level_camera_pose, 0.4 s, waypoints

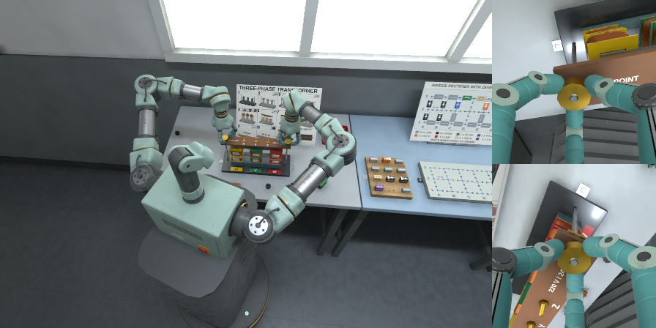R 158 982 839, 0 100 1, -17 1 -99, 23, tips 0 -19 146, 18 7 145, -17 11 146. L -131 983 871, 0 100 0, 98 0 21, 24, tips 0 19 145, 17 -9 145, -18 -10 146. Base. Camera 1175, -3 81 59, 100 3 0
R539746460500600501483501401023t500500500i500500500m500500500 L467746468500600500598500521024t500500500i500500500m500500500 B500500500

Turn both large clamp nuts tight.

R539745459500600501407500463009t500522488i471489482m527481481 L467745468500600500568500427009t500478488i474514483m529516481
